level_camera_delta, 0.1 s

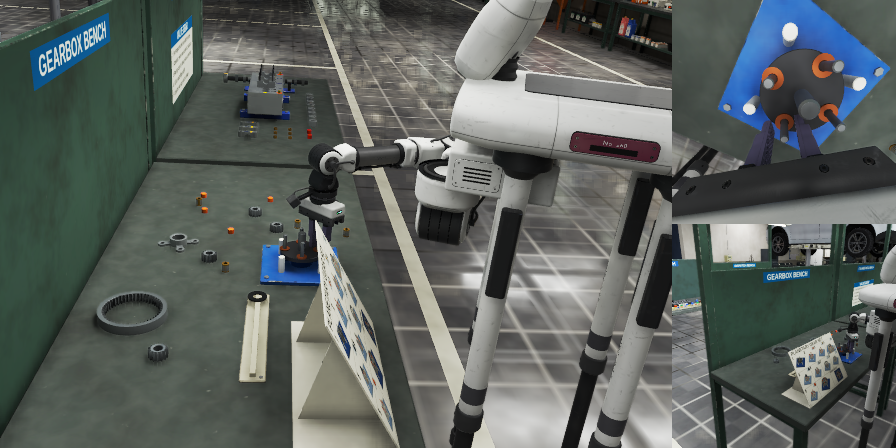R 9 721 1484, -1 100 0, -75 0 66, 29. Base. Camera 786, 3 41 91, 100 -7 0

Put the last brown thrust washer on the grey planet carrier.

R503467508500500500500 B500500500
